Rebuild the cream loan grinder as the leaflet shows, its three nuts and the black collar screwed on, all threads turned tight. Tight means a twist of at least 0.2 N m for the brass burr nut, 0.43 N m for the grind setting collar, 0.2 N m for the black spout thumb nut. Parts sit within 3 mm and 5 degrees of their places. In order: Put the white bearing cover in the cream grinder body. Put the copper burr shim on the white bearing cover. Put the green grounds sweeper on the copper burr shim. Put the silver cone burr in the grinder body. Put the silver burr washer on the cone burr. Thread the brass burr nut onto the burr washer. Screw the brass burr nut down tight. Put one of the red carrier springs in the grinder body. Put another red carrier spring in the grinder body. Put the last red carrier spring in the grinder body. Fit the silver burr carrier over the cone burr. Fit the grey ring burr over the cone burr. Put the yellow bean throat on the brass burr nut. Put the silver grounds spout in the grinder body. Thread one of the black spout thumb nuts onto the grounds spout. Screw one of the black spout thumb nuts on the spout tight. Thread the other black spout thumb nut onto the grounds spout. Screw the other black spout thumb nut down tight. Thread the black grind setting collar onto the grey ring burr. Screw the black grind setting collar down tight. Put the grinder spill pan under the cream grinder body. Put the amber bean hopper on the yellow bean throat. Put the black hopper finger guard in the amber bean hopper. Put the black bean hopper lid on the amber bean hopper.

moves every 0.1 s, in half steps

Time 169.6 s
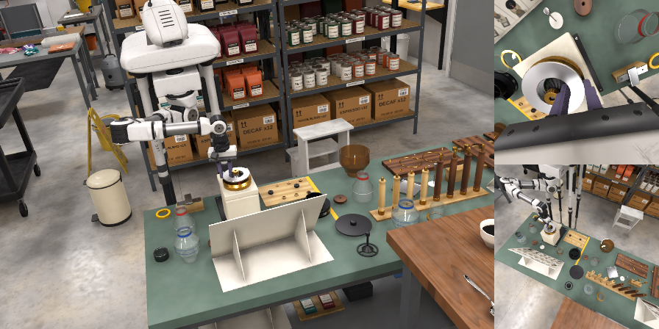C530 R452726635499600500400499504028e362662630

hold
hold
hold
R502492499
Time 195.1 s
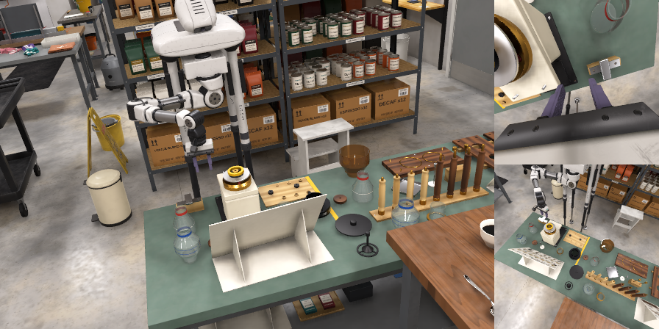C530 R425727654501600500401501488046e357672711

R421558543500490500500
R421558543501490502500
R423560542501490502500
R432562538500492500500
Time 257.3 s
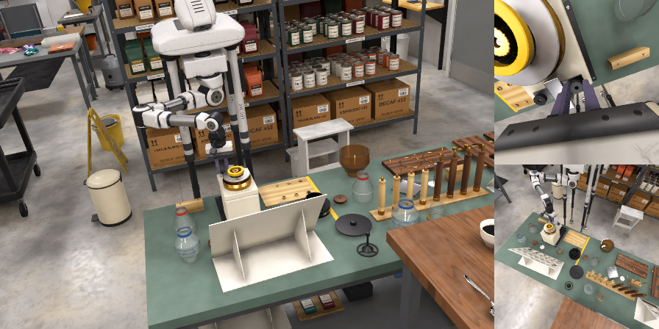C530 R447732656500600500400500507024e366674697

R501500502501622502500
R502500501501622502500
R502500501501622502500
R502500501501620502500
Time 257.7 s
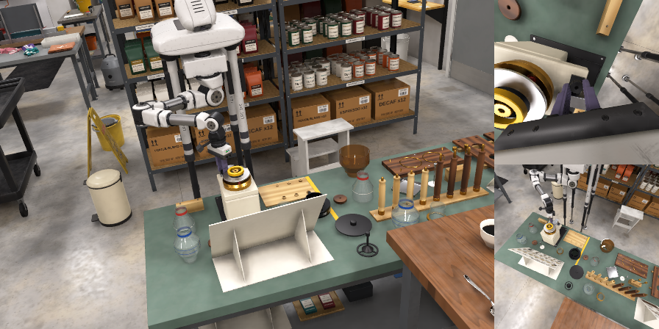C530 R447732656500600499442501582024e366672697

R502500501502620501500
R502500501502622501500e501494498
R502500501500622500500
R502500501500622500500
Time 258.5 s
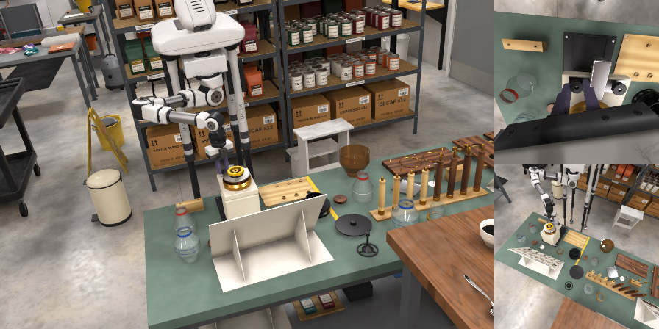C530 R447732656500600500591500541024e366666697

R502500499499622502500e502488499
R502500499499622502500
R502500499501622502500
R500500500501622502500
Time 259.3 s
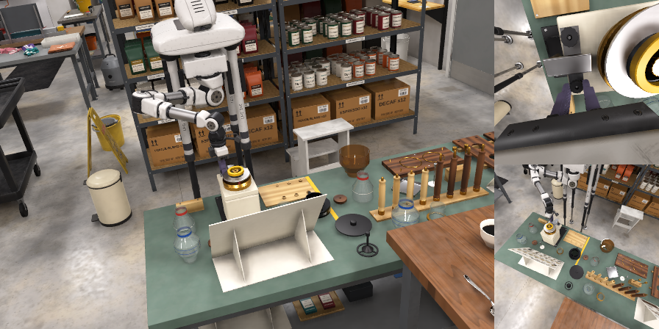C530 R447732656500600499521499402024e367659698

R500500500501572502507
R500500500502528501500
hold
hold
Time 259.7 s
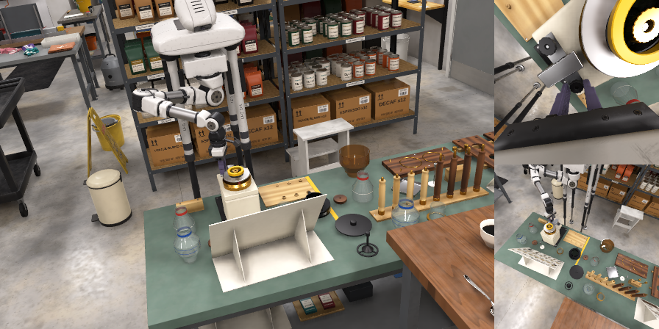C530 R447732656500600500489500401031e368657698

hold
R500500500500492500500
R500498500500454500500
R500496500499414498500
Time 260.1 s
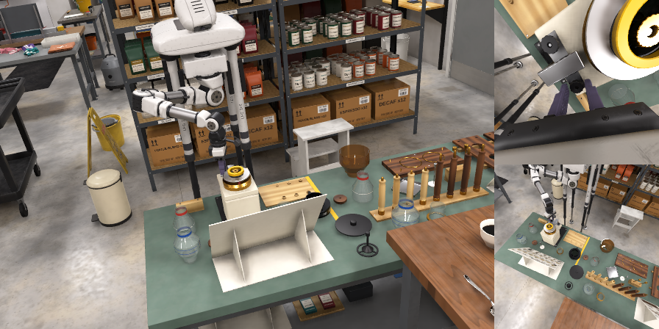C530 R447732656500600500502500400031e368658698

R500496500499394498500
R500498500499392498500
R500500500500390500500e495522497
R500500500500390500500
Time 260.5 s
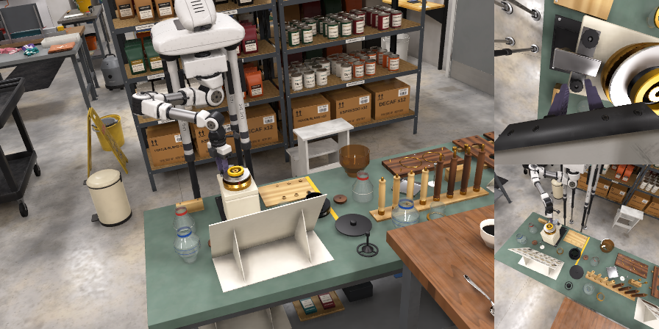C530 R447731656500600500572500430031e367662698

R500500500499390498500
R500500500499390498500
R500500500499390498500
R500500500500390500500
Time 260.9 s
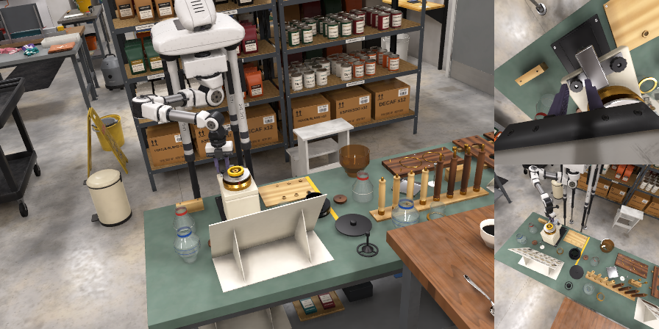C530 R447731656500600500600500503031e366665698

R500500500500390500500
R500500500499390498500e498520499
R500500500499390498500
R500500500499392498500
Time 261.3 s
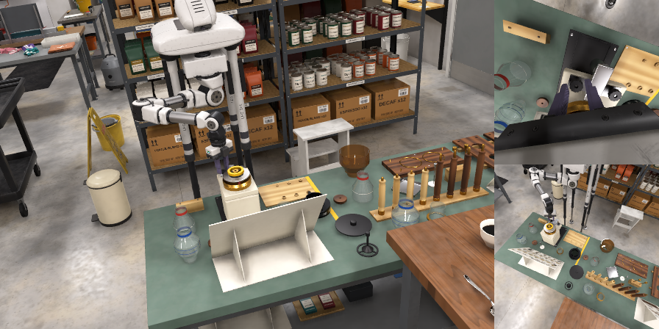C530 R447731656500600500567500574031e366668697

R500500500500392500500
R500500500500390500500
R502500499500390500500
R500502500501390498500e499520498
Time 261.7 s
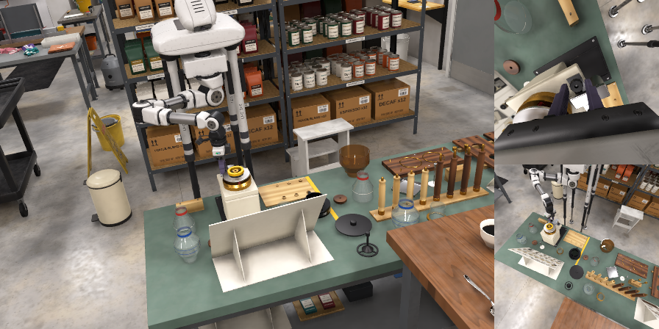C530 R447731656500600500494500600031e366670697

R500504500501390498500
R500504500499398498469
R500500500500434500500
R500500500
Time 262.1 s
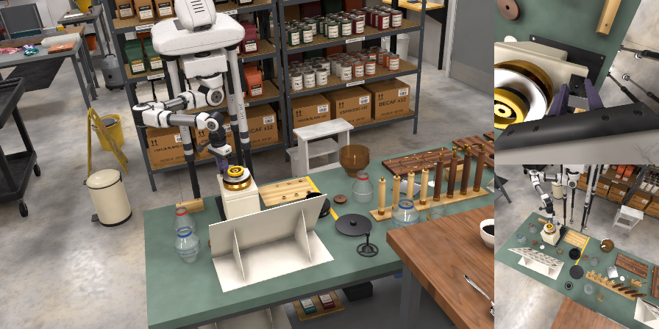C530 R447732656500600500433500574025e366673697

R500500500500496500500
hold
hold
R500500500500544500500
R500500500501586502500
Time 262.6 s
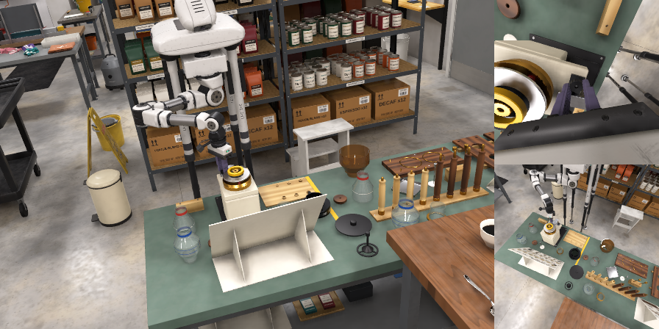C530 R447732657500600500440500580024e366673697

R500500500501604502500
R500500500501606502500e500494500
R500500500501606502500
R500500500501606502500
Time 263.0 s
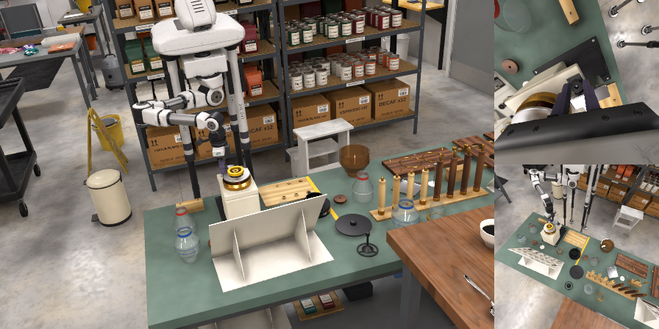C530 R447732656500600500512500599024e366671697

R500500500501606502500
R500500500501606502500
R501500502501604502500
R501500502501604502500e500492500
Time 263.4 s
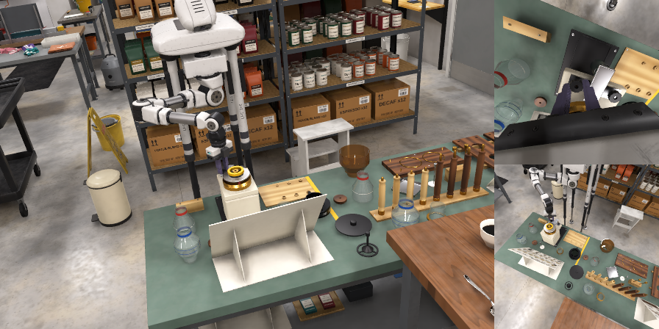C530 R447732656500600500578500563024e366668697

R501500502499606502500
R501500502499606502500
R501500502501606502500
R501500502501598502500
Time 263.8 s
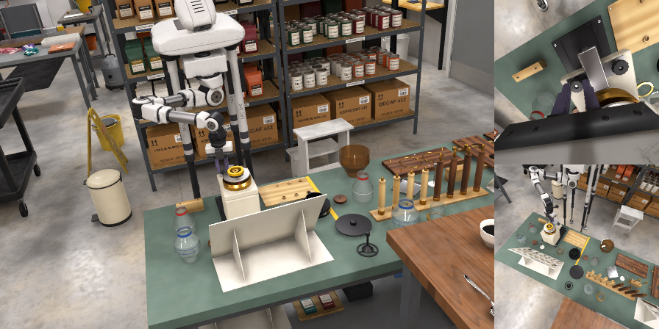C530 R447732656500600500600500491024e366665698

R501500502501562502500
R501500502500524500500
R502500501502504499500
hold
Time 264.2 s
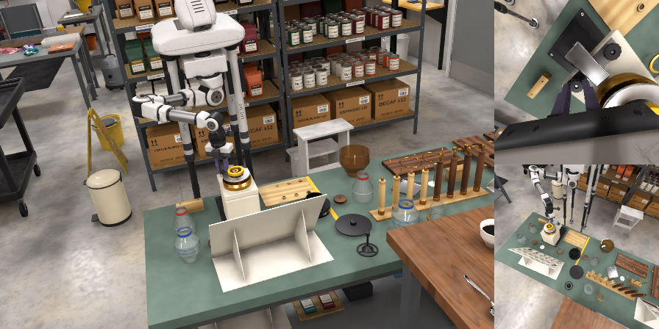C530 R447732656500600500593500463024e366664698

hold
R502500501500526500500
R501500502501548502500e500496500
R502500501501538502500
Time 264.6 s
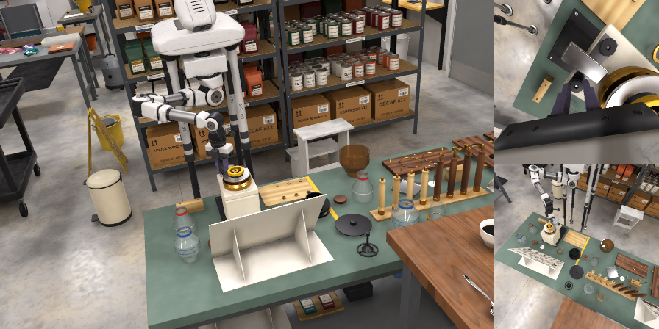C530 R447732656500600500585500448024e367663698

hold
R502500501502502499500
hold
R502500501500504500500
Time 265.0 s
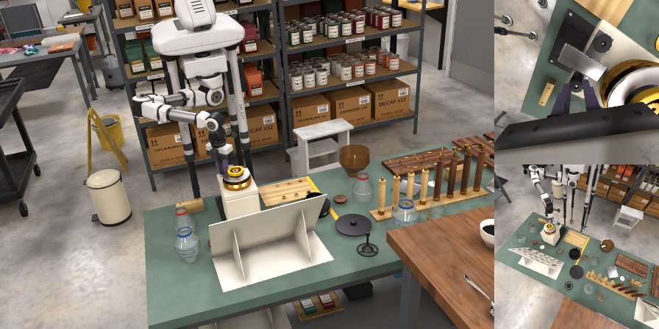C530 R447732656500600500581500442024e367663698

R502500501500526500500
R502500501500546500500
R502500501502536499500
hold
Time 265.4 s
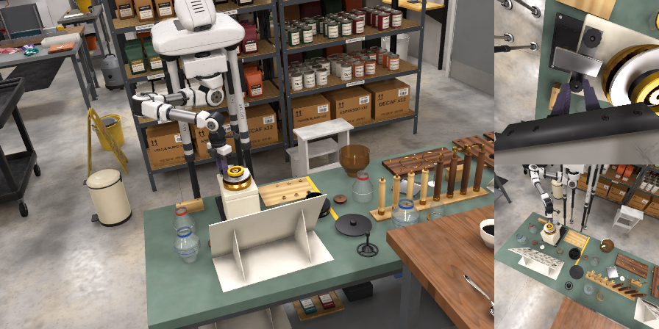C530 R447732656500600500566500425024e367662698

hold
R502500501500526500500
R502500501500550500500
R502500501500538500500
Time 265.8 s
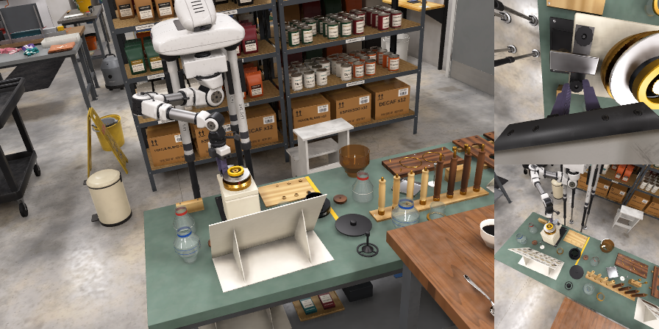C530 R447732656500600500550500414024e367661698

R502500501500514500500
hold
hold
R502500501500526500500
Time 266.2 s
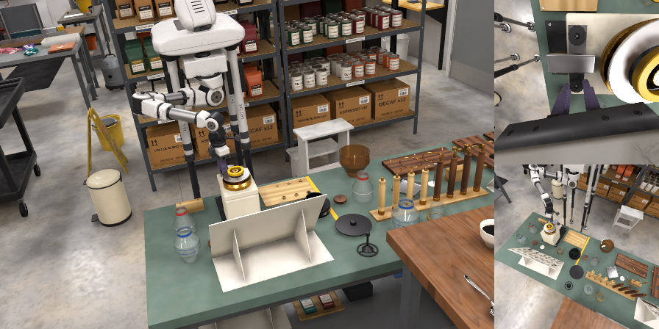C530 R447732656500600500544500410024e367660698

R502500501500548500500
R502500501500538500500e499502498
hold
hold
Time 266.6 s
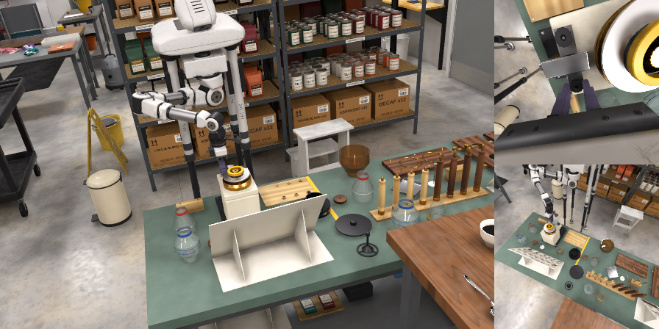C530 R447732656499600500522500402024e367660698

hold
R502500501502526499500
R502500501502548499500
R502500501500538500500
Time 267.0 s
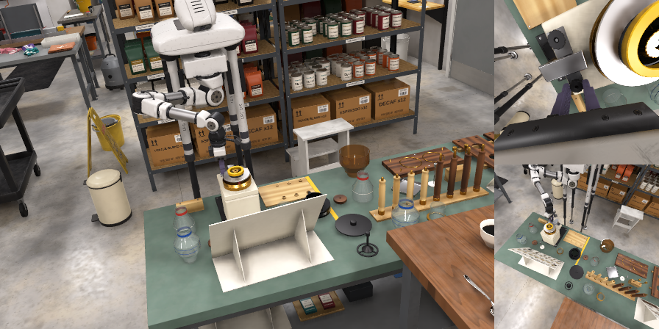C530 R447732656500600500504500400024e367659698

hold
hold
hold
R502500501500510500500
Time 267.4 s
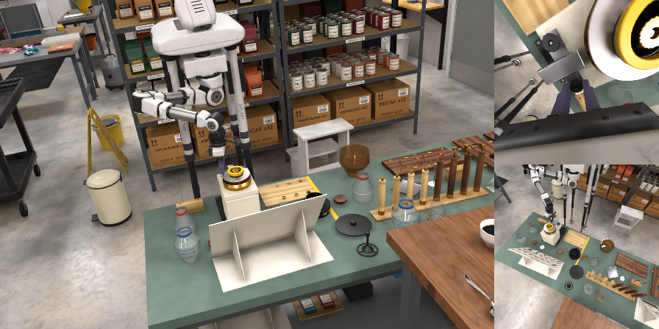C530 R447732656499600500498500400024e368659698

R502500501500520500510
R502500501499516498507
hold
hold
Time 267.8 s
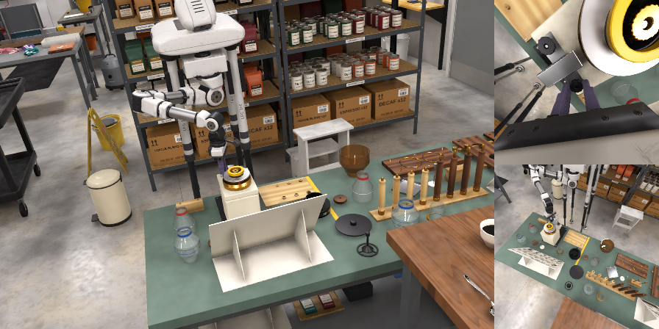C530 R447732656500600500487500401029e368658698

hold
hold
R499500498500492500500
R499498498500458500500
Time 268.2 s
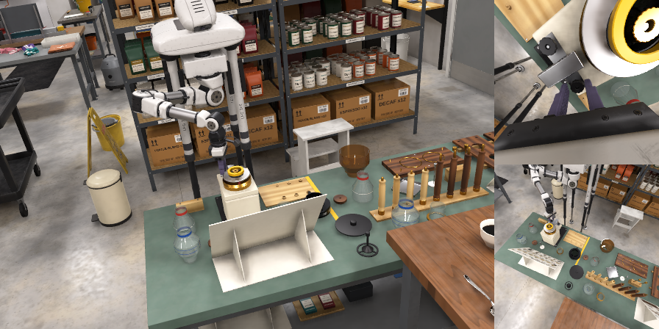C530 R447732656500600500490500401031e368658698

R500496500500422500500
R500496500500404500500
R500498500500402500500
R500500500502400499500e495522497
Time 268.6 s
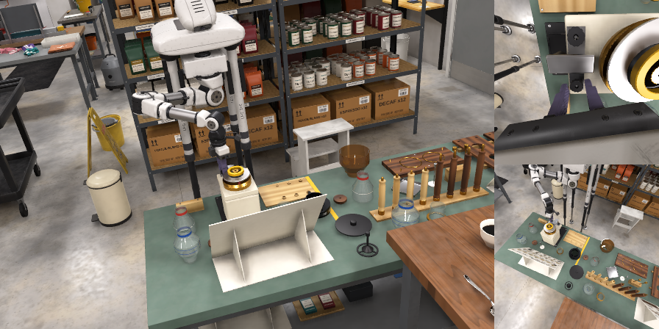C530 R447731656500600500550500413031e367661698

R500502500501400498500
R500504500499400498500
R500502500498408499469
R500500500500442500500
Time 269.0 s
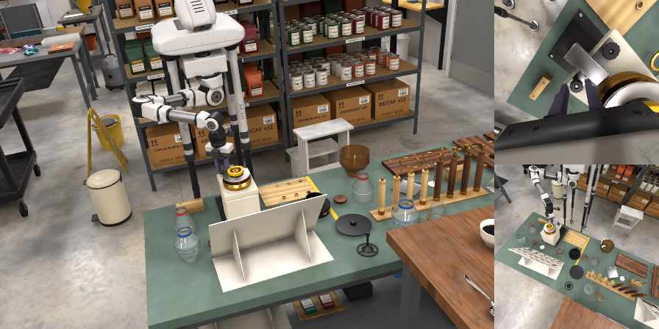C530 R447732656500600500594500467031e366665698

R500500500500478500500
R500500500500496500500
hold
hold
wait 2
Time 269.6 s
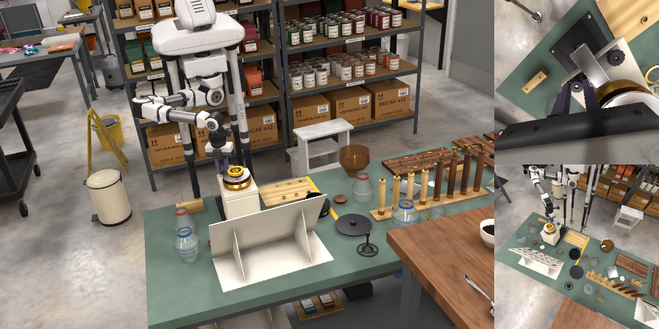C530 R447731656500600500597500477024e366665698

R502500499500528500500
R502500499500550500500
R502500499500538500500
hold
